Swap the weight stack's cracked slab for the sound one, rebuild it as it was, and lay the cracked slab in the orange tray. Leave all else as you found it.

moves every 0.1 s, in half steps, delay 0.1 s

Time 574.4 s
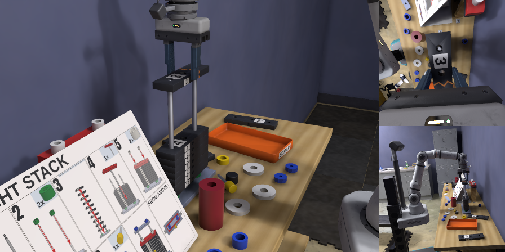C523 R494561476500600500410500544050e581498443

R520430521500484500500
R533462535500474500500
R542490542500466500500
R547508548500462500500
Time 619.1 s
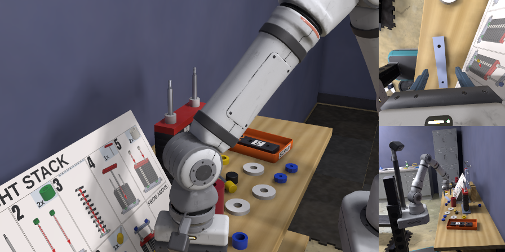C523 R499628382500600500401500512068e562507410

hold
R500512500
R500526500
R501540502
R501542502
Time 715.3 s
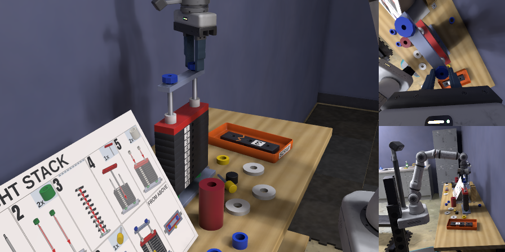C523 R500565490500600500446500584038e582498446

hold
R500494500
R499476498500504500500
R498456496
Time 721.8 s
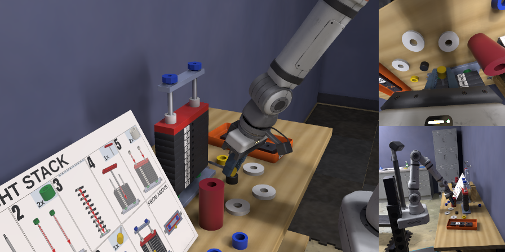C523 R521621467469592526436500423022e594494436

R487474488500470500500
R481466498500480500500
R483470502500488500500
R490484503
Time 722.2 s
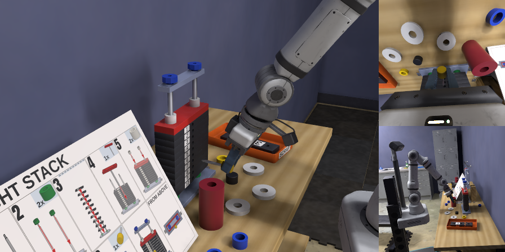C523 R518616464464591518454500411022e600493434

hold
R500500500
hold
hold
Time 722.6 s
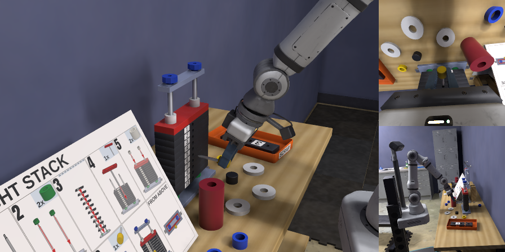C523 R518614464464591518456500410022e600493434

R494500505
R488502511
R481502512
R479500511
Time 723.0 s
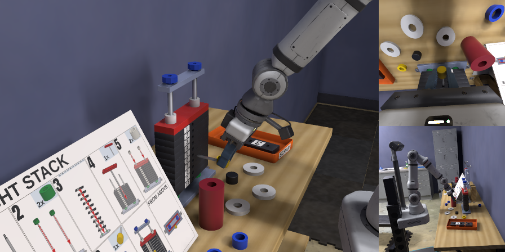C523 R516615466464592518456500410022e597493435

R477498512
R474500515
R468500516
R464500518
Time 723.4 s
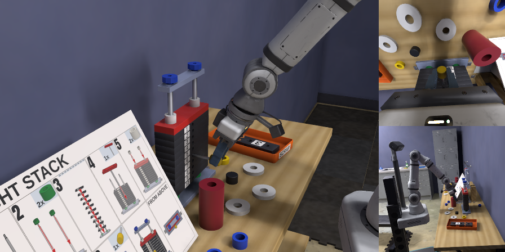C523 R512615468464592518456500410022e594494437

R463498519501500502500
R463498519
R468500516
R475500513
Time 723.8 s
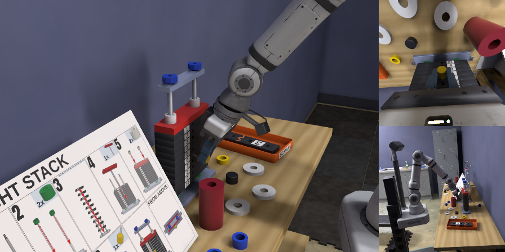C523 R504615472463591518456500410022e587496439

hold
R495498503
hold
hold
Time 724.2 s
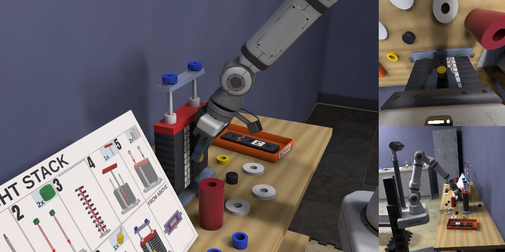C523 R502615473464592518455500410022e585496440

hold
R500500500500500500500
hold
hold
R498500501
R500500500
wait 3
R500500500500500500540
R500500500500500500540
R500500500500500500540
R500500500500500500540
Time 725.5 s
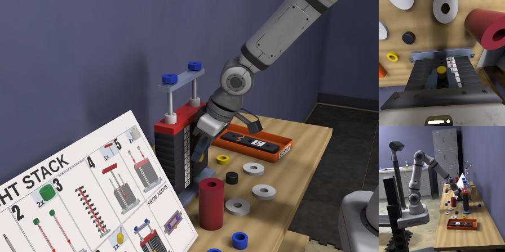C523 R502615473464592518456500410023e585496440

R500500500500500500540
R500500500500500500538
hold
hold
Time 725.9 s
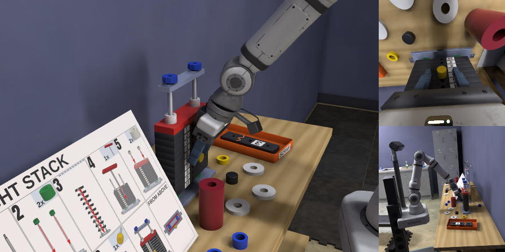C523 R502615473464592518456500410060e585496440

hold
hold
R502494499
R507476496
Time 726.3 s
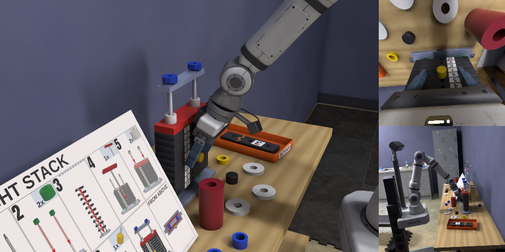C523 R502615473464592518456500410080e585496440

R517454494
R534428492499500498500
R554418492497500495500
R579424500493500486500
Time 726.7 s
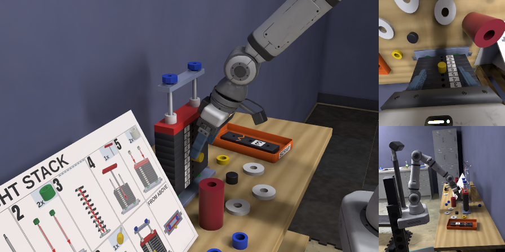C523 R505607472464592518456500410080e594494437

R600442512491500478500
R609456520488500472500
R616464524485502472500
R613464523486502473500
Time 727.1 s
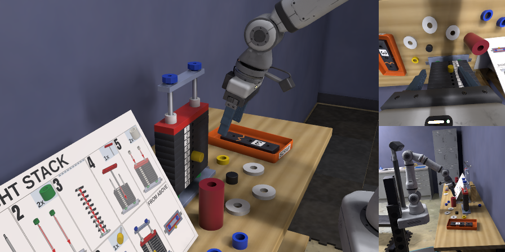C523 R523594473476596512456500410080e611493431

R606462522491500478500
R582466516494500485500
R556474509
R528486506
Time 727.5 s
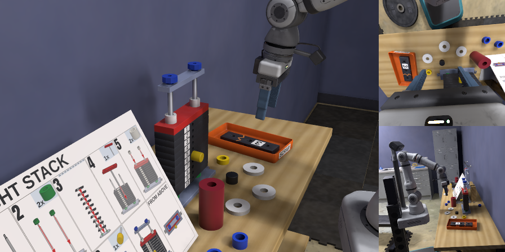C523 R545586477490599505455500410080e621494422

hold
hold
R498500501
hold
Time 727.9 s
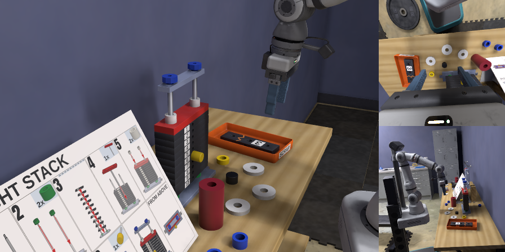C523 R547585478490599505455500411080e622494422

hold
hold
hold
hold
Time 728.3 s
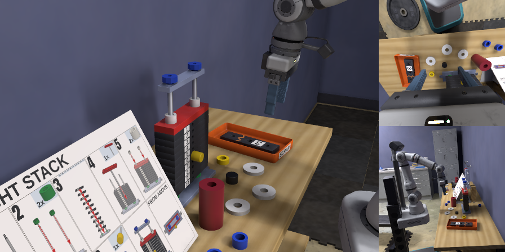C523 R547585478491599505455500411080e621494422

hold
hold
hold
hold
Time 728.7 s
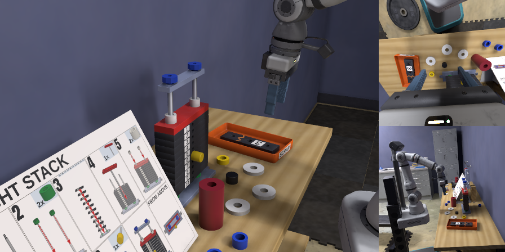C523 R547585478491599505455500411080e621494422

done
